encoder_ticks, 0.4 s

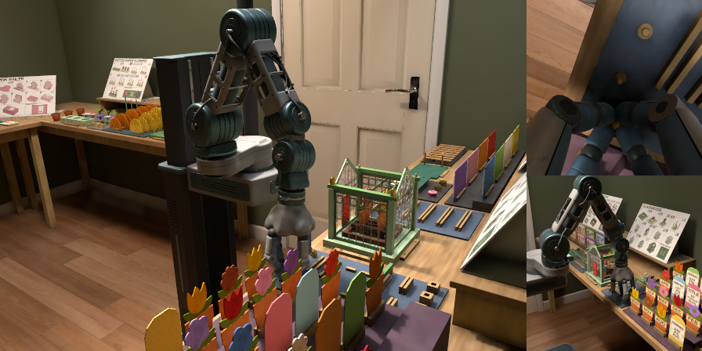R joints 82 -72 27 132 8 20 6, 369 -262 26, 1 -14 -99, 94 -33 5, 8, tips 0 -12 157, 13 0 157, 0 15 157, -14 0 157. Torso joints 592. Base. Camera 868 -980 552, -58 75 -32, 80 60 -4
2979,1232,2350,3544,2142,2276,2122,8,0,-12,157,13,0,157,0,15,157,-14,0,157,592,0,0,2048

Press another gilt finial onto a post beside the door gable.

2968,1235,2166,3549,2157,2454,2098,0,0,-5,153,3,0,151,0,4,151,-3,0,151,592,0,0,2048
